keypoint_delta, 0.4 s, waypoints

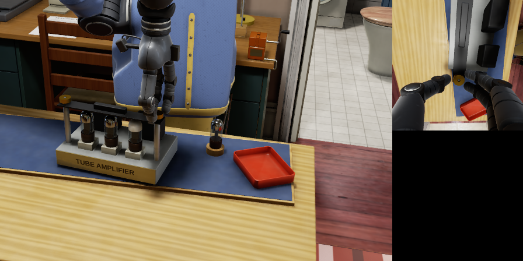R -63 532 1042, 1 100 0, 26 0 96, 29, tips 0 -26 176, 15 25 178, -15 25 178. Camera 725, 2 49 87, 100 -5 0

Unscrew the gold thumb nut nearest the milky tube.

R500500502473500524524500474t500500500i500500500m500500500
